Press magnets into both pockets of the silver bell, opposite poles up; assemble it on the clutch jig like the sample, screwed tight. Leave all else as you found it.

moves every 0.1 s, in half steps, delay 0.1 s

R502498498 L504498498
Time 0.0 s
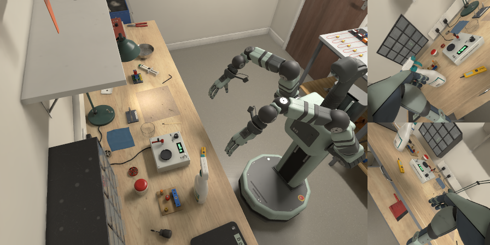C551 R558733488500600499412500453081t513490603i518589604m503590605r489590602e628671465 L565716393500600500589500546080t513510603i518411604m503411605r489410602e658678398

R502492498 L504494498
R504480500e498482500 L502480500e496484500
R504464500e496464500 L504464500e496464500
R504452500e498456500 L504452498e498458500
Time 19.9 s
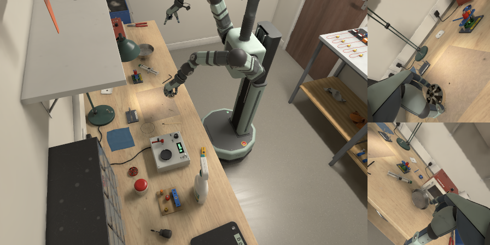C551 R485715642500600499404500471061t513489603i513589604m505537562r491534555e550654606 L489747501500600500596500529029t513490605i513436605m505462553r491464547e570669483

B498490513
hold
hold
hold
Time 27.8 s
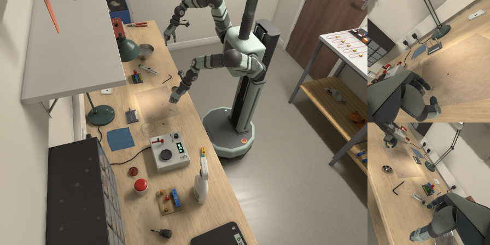C551 R485731607504600495421500438041t513501606i513573606m505537562r492534555e551655600 L494762502485598513568500574010t514478590i515447592m505464562r491467555e566675489

R509542408496474498500t500502500e488498515 L504504446505466507500t500499500i500500499m500499500r500500501
R507540410496474498500t500504500m500500499e481500520 L502502468503480506500i500499500
R507540410496474498500t500512501i500488500r500500499e470508513 L501500492500494502500t500499500
R509542410496474498500t501524499i502475497m500500497r500500497e463516508
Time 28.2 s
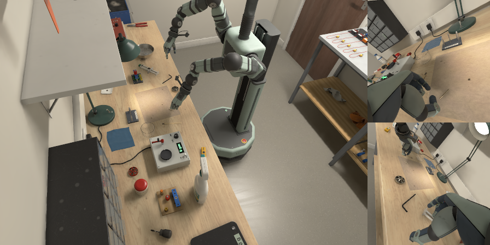C551 R486742584508600494437500422042t513501605i513575606m505537563r492534556e550655601 L493763491477596513550500587008t514476590i515448591m505463562r491467556e566677486

R509542410497474496500t500499500i500502500m500500501r500500499e457520505
R507542408497474496500t499495499i499509500m500500501r500500501e452528496 Lt500499500
R507542408496474498500t499488499i498516500e451534490
R509542408496474498500e449540486
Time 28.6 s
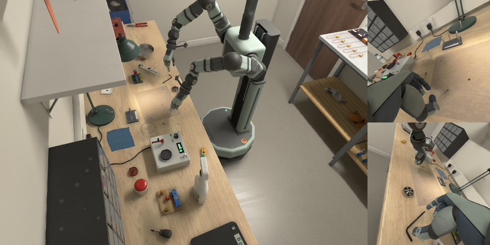C551 R487751563512599494454500411034t513507605i513571606m505537563r492534555e541659602 L493763491478597513550500587006t514474590i515447591m505463562r491467556e566677486

R509542408498474496500i500503500
R509542408498474496500
R508540414498474496500e454558478
R506522448498484498500e466536498
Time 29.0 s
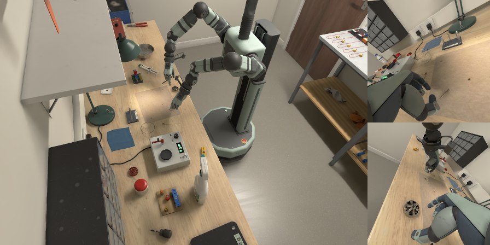C551 R489761543516599496473501404040t512504604i513576605m505537563r492534556e532669596 L493763491478597513550500587006t514474590i515447591m505463562r491467556e566676486

hold
R503498504498500502500
hold
R500498502
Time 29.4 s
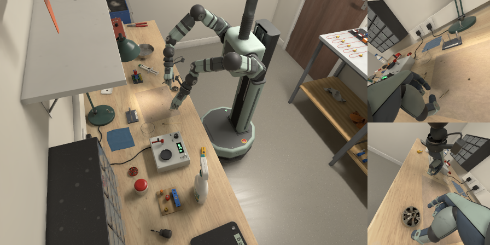C551 R489763539517598496478500403040t512503604i513576606m505537563r492534556e528673596 L493763491478597513550500587006t514474590i515447591m505463562r491467556e566676486

hold
L502500500
hold
hold
hold
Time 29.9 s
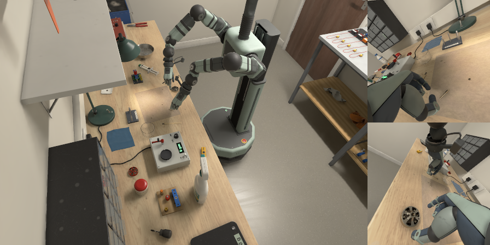C551 R489763539517598496477500403040t512503604i513576606m505537563r492534556e528673596 L493763491478597513550500587006t514474590i515447591m505463562r491467556e566676486

R502498504 L496514503507496513500
L487530507511492524500
L485538506513490526500
L487534505513490524500
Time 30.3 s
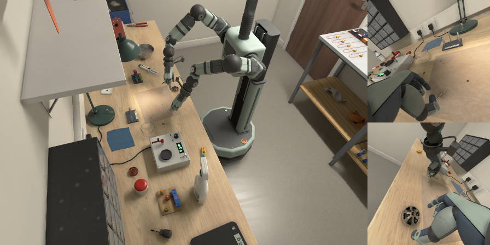C551 R489763539517599496477500403040t512503604i513576606m505537563r492534556e528673596 L492767492469594516547500588006t514474590i515447591m505463562r491466556e566679484

L494520503508494515500
hold
L502498504500500502500
hold
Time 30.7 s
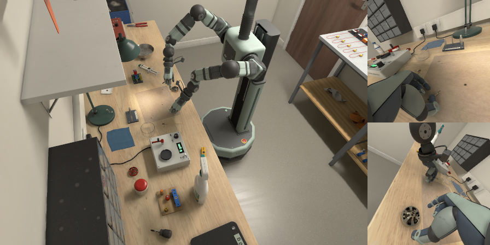C551 R489763539517599496477500403040t512503604i513576606m505537563r492534556e528673596 L489772492458588520543500590006t514474590i515447591m505463562r491467556e564684482

hold
hold
hold
L500498504
hold
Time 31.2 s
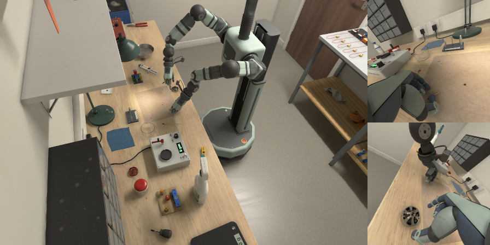C551 R489763539517599496477500403040t512503604i513576606m505537563r492534556e528673596 L489772492457588520543500590006t514474590i515447591m505463562r491467556e564684482

hold
hold
L502500502
L502504502
L504508502500502500500
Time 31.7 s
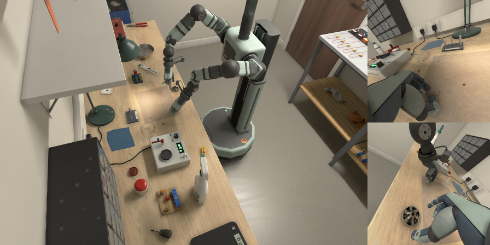C551 R489763539517599496477500403040t512503604i513576606m505537563r492534556e528673596 L489772493457588520543500590006t514474590i515447591m505463562r491467556e564684482

L504508500
L502506500
L502504500
L502504502
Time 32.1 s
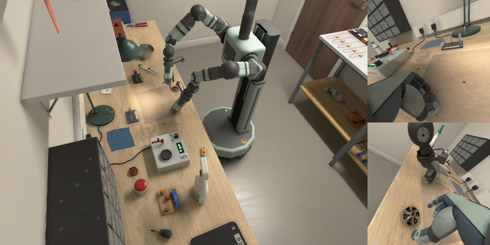C551 R489763539517599496477500403040t512503604i513576606m505537563r492534556e528673596 L489774492458588521544500590006t514474590i515447591m505463562r491467556e564685482

L502506502
L502506502
L502498502
hold
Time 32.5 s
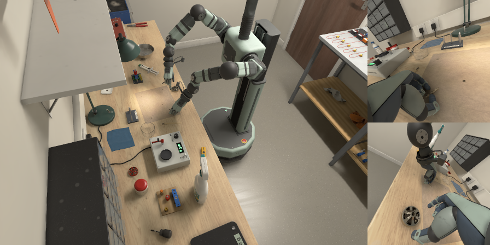C551 R489762539517599496477500403040t512503604i513576606m505537563r492534556e528673596 L489774492458588521544500590006t515474590i515447591m505463562r491466556e563686481

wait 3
Lt500501501
hold
Lt500497500i500504500
L502500502t500496500
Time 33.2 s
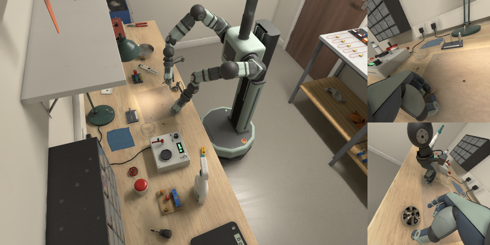C551 R489763539517599496477500403040t512503604i513576606m505537563r492534556e528673596 L489774492458588521544500590006t515474590i515447591m505463562r491466556e563686482

Lt500496500i500505500
Lt500497500i501505500
Lt500498500
L502502500t500497500i501505500
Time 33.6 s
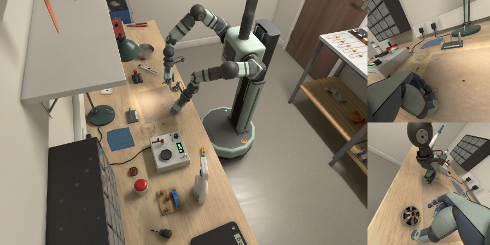C551 R489763539517599496477500403040t512503604i513576606m505537563r492534556e528673596 L489774493458588521544500590000t515470590i516453592m505463562r491467556e563686482

Li500504500
Lt499497500i500504499
L502500502t499500500i500501500
Lt500497498i501504498m500500498r500500498
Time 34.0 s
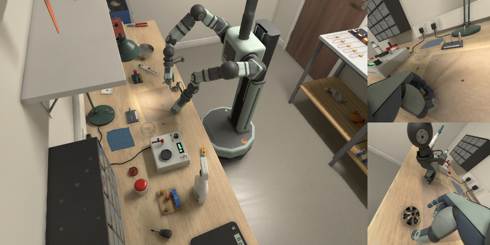C551 R489763539517599496477500403040t512503604i513576606m505537563r492534556e528673596 L489774492458588521544500590000t515468591i516456592m505463562r491467556e563686481

Lt500496498m500500497
Lr500500497
Lm500500497
Lr500500498
Lm500500497r500500498
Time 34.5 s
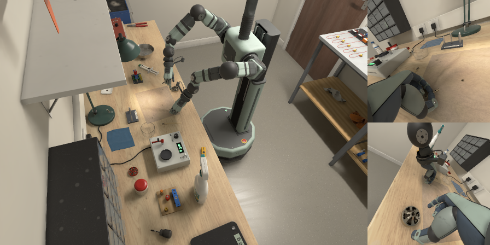C551 R489763539517599496477500403040t512503604i513576606m505537563r492534556e528673596 L489774492458588521544500590000t515468590i516456592m505463560r491466553e563686482

hold
Lm500500497r500500498
hold
Lr500499498
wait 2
R504498502489504507500 L502496502
R506496503476508517500 L502492502r500499499
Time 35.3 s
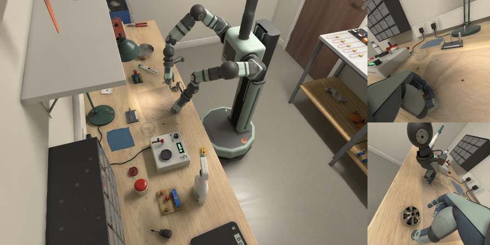C551 R489763539517599496477500403040t512503604i513576606m505537563r492534556e528673596 L489774492458588521544500590000t515468590i516456592m505463555r491465549e563686482

R506494503469510522500 L502484502
R506494503467512524500 L502478502
R508496501467510524500 L500468504493514491500
R508496499467508526500 L499456508485534476500
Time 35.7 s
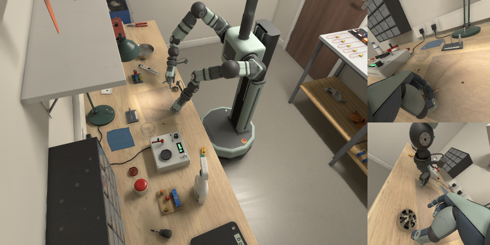C551 R489762538501597475472476407040t512503604i513576606m505537563r492534556e529670599 L489772493458588521544500590000t515468590i516456592m505463555r491465548e564684482

R506496499467506526500 L502460518481548472500
R506496501469506526500 L507474529481554476500
R506498501469506524500 L510486533480556481500
R506498499469504524500 L512492536480556483500
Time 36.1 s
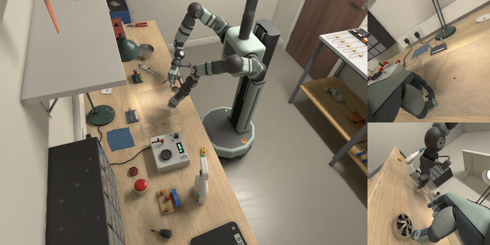C551 R490761537480586453475449418040t512503604i513576606m505537563r492534556e523674603 L490765496481596518570500571000t515468590i516456592m505463555r491465548e568677483

R504500498475502521500 L512494536479556487500
R502504500482502516500 L514494538479556489500
R502506500489500511500 L516494538477556491500
R504508500 L516494538477558493500e501492508
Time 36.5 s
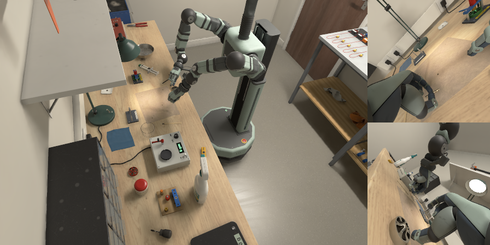C551 R490761536467572439482431429040t512503604i513576606m505537563r492534556e514686607 L493764503497600507593501535000t515468590i516456592m505463555r491465548e570674485

R504508502 L516496538476558497500e501494506
L516496538476556499500e501492508
L518496538475556503500e501492508
L518494538475556505500e503494504
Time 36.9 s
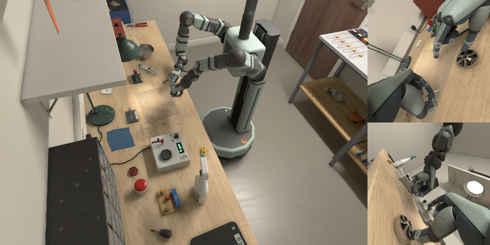C551 R490762536465570437484430431040t512504604i513576606m505537563r492534556e512689607 L496763511499599488600500493000t515468590i516456592m505463555r491465548e571671487

R502500500 L518496538475556507500
Rt500499501 L518496538477558509500
L520496537480558512500
L520496535482556516500
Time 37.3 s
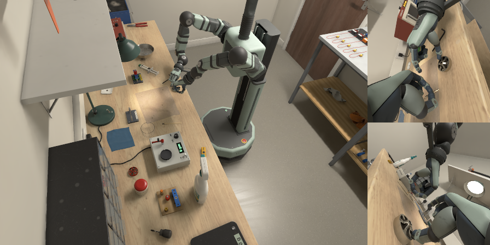C551 R490762536466570437484430431039t512504604i513576606m505537563r492534556e512689607 L500762519485595473587500451000t515468590i516456592m505463555r491465548e572669488

Rt501497500 L520496535482556518500
L518496534483556520500
L520498535485558520500
L520498533487558523500
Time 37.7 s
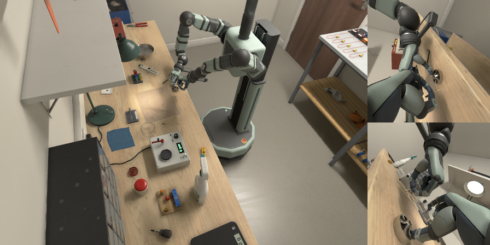C551 R490762536466570437484430431039t512504605i513576606m505537563r492534556e512689607 L503761526461587472559501419000t515468590i516456592m505463555r491465548e575671484

Rt501496499 L516498532491556523500
L515500530493552523500
L505506527495544526500
Rt500496499 L495514526497534526500
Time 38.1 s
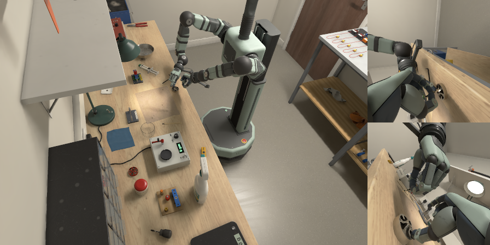C551 R490762536466570437484430431040t513504605i513576606m505537563r492534556e512689607 L506761534437577487521500402000t515468590i516456592m505463555r491465548e577676477

L487520523497526524500
L483522520499520524500
L488516515500512516500
L495506505499504508500
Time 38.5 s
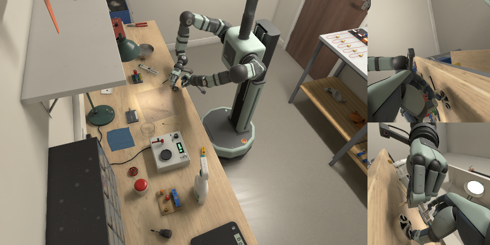C551 R490762536466570437484430431040t513503604i513576606m505537563r492534556e512689607 L503764539423564500500501400000t515468590i516456592m505463555r491465548e572685473

Rt500496500
hold
hold
hold
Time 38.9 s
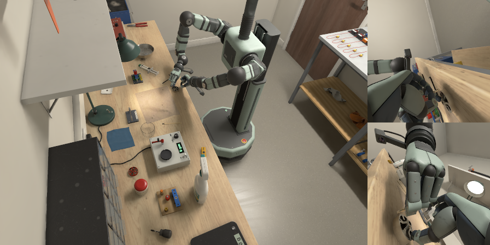C551 R490762536466570437484430431041t513503604i513576606m505537563r492534556e512689607 L502765540421561502498500400000t515468590i516456592m505463555r491465548e571687473

hold
hold
R502504502
hold
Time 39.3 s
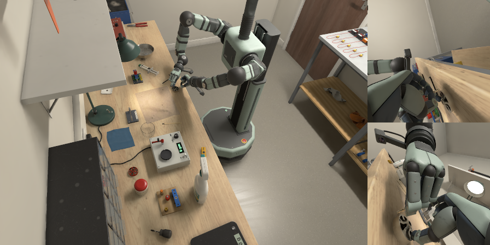C551 R490762536466570437484430431041t512503604i513576606m505537563r492534556e512689607 L502765540421561502498500400000t515468590i516456592m505463555r491465548e571687473

R500506500
R500508500t501496500
R502500502
R500498500
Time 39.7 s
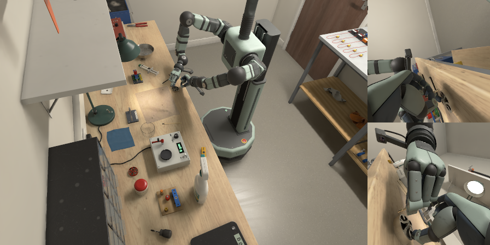C551 R490762536466570437484430431039t512505604i513576606m505537563r492534556e512689607 L502765540421561502498500400000t515468590i516456592m505463555r491465548e571687473

R500498500
hold
hold
hold
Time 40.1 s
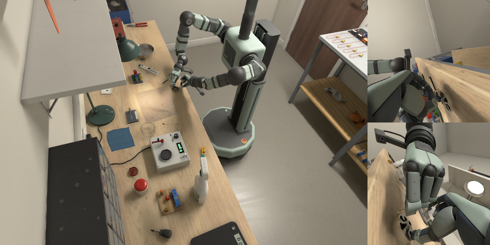C551 R490762536466570437484430431040t513503604i513576606m505537563r492534556e512689607 L502765540421561502498500400000t515468590i516456592m505463555r491465548e571687473

L496500498502500502500
L491504493503500504500
Rt501497500 L489506493505498505500
L489504493506498503500
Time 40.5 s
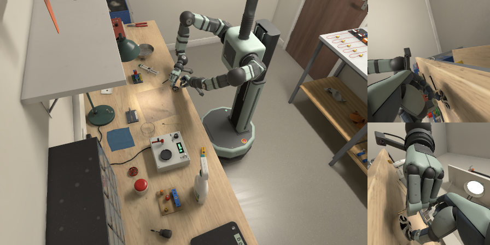C551 R490762536466570437484430431040t513503604i513576606m505537563r492534556e512689607 L501765539420560502498501400000t515468590i516456592m505463555r491465548e571689472

L490502497504500502500
Rt501497499 L496502502
L498500504
L498500504
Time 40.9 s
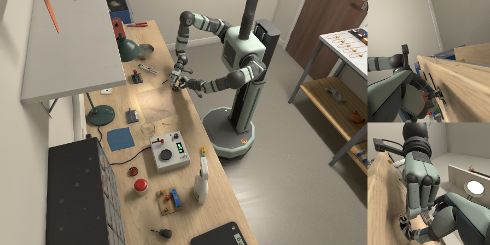C551 R490762536466570437484430431040t513503605i513576606m505537563r492534556e512689607 L498766538419558504499504400000t515468590i516456592m505463555r491465548e571691471

Rt500498500 L498500502
L498500502
Rt499499500
L500500502
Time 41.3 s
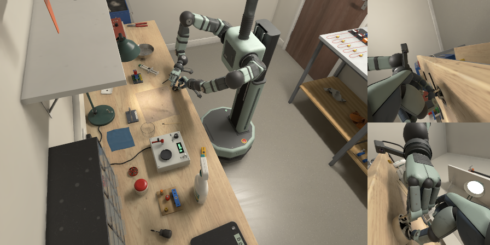C551 R490762536466570437484430431041t513503604i513576606m505537563r492534556e512689607 L498767538419558504499504400000t515468590i516456592m505463555r491465548e570691472

hold
Rt500499500 L500500502
hold
L500500502
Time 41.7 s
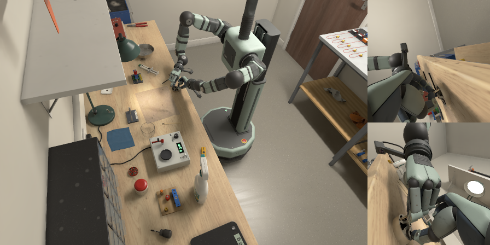C551 R490762536466570437484430431040t513503604i513576606m505537563r492534556e512689607 L497767538419558504499504400000t515468590i516456592m505463555r491465548e570692472

Rt500500499
L500500500
hold
Rt500499501
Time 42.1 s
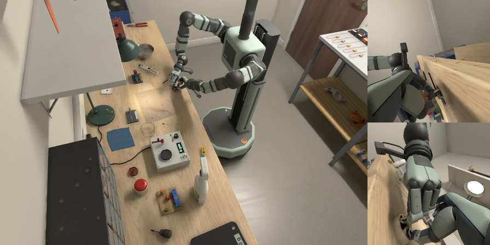C551 R490762536466570437484430431040t513504603i513576606m505537563r492534556e512689607 L497767538419558504498504400000t515468590i516456592m505463555r491465548e569692472

L504500502500500504500
L506500503501500506500
L506500501501500508500
L504500498501500508500
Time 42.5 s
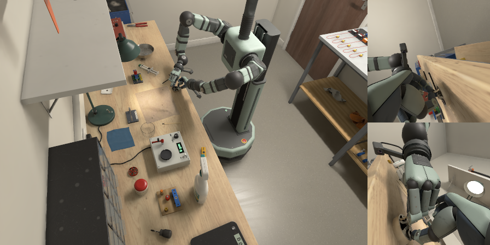C551 R490762536466570437484430431040t513504604i513576606m505537563r492534556e512689607 L497767538418556504498505400000t515468590i516456592m505463555r491465548e570693471

L506500499501500508500
L508498501501500508500
hold
L502500500
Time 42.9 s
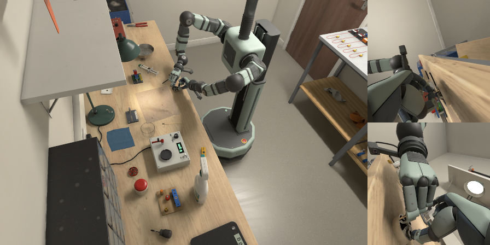C551 R490762536466570437484430431040t513504604i513576606m505537563r492534556e512689607 L498767538414551504498505400000t515468590i516456592m505463555r491465548e571695470

hold
Rt499499500 L502500502
Rt499498500
L500500502
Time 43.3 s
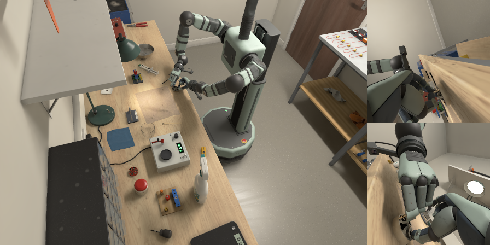C551 R490762536466570437484430431040t513504605i513576606m505537563r492534556e512689607 L498767538414551504498506400000t515468590i516456592m505463555r491465548e571696469

hold
hold
hold
hold
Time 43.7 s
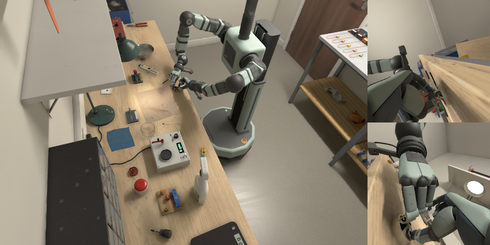C551 R490762536466570437484430431040t512504605i513576606m505537563r492534556e512689607 L498767538414551505498506400000t514468590i516456592m505463555r491465548e570696470

hold
L502498500
L502494500
L502494502500500496500
Rt500497499 L504494502499500490500
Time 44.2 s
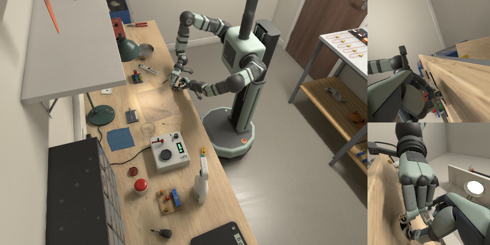C551 R490762536466570437484430431040t512504605i513576606m505537563r492534556e512689607 L498767538414551504498505400000t515468590i516456592m505463555r491465548e571695469

L504496502497500488500
L504500500499498490500
L500502500499498494500
L498502502
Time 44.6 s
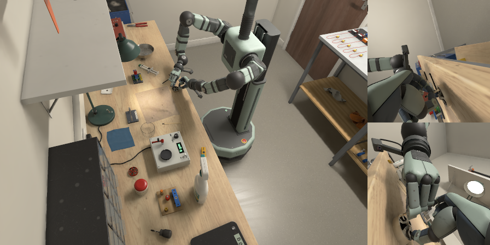C551 R490762536466570437484430431040t513503604i513576606m505537563r492534556e512689607 L499766538418557504499505400000t515468590i516456592m505463555r491465548e571692471

L496500503
Rt500498500
Rt500499500 L500502502
L500502502
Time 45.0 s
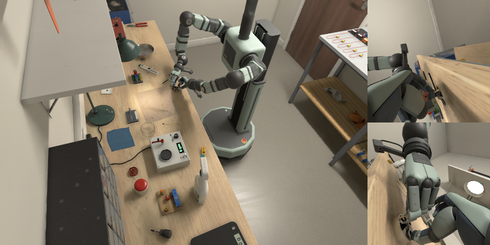C551 R490762536466570437484430431041t513503604i513576606m505537563r492534556e512689607 L498767538419558503499504400000t515468590i516456592m505463555r491465548e570691472

hold
Rt501500500 L500502502
hold
L500500500
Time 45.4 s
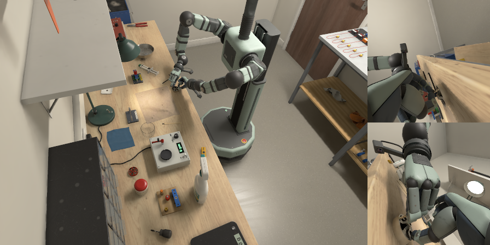C551 R490762536466570437484430431040t512503604i513576606m505537563r492534556e512689607 L497767538419558503499504400000t514468590i516456592m505463555r491465548e570692472

L500500500
L500500502
Rt500501500 L500500502
hold
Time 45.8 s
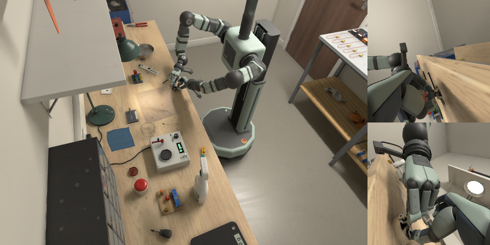C551 R490762536466570437484430431040t513504604i513576606m505537563r492534556e512689607 L497767538419558503499504400000t514468590i516456592m505463555r491465548e569692472

Rt500500501 L500500502
hold
L502500502502500504500
Rt500499500 L504500500501500506500
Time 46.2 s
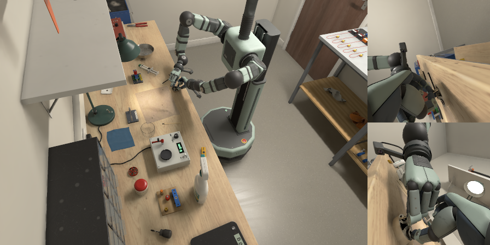C551 R490762536466570437484430431039t513504605i513576606m505537563r492534556e512689607 L497767538419558503499504400000t514468590i516456592m505463555r491465548e569692472

L506498499501500508500
Rt499498500 L506500499501500508500
L506500501501500508500
L508500501501500508500
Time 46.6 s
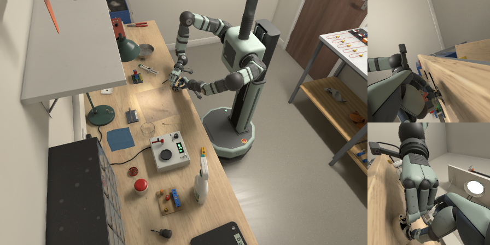C551 R490762536466570437484430431039t513504605i513576606m505537563r492534556e512689607 L497767538416554504499506400000t514468590i516456592m505463555r491465548e570694471

Rt500498499
Rt500497499
L502500500
L502500502
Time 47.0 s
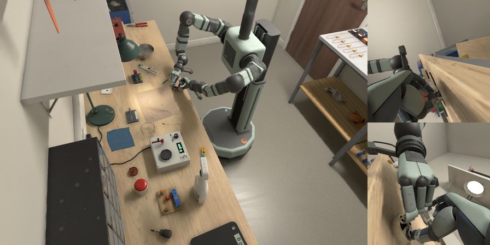C551 R490762536466570437484430431040t513504604i513576606m505537563r492534556e512689607 L498767538414551504499506400000t514468590i516456592m505463555r491465548e570696470

Lt502496498i500505497
L500502502
hold
hold
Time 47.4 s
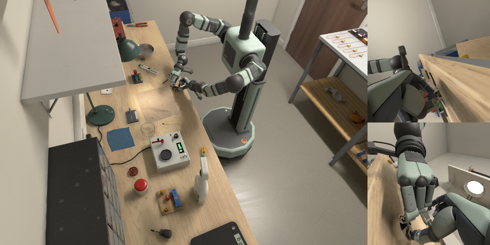C551 R490762536466570437484430431040t513503604i513576606m505537563r492534556e512689607 L498767538414551504499506400000t515468590i516456592m505463555r491465548e570696470

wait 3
Rt500497500
hold
hold
L502498500
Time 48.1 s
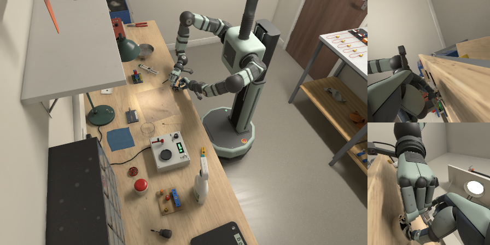C551 R490762536466570437484430431040t512503604i513576606m505537563r492534556e512689607 L498767538414551504499506400000t515468590i516456592m505463555r491465548e570696470

L502496500
hold
L500494502
hold
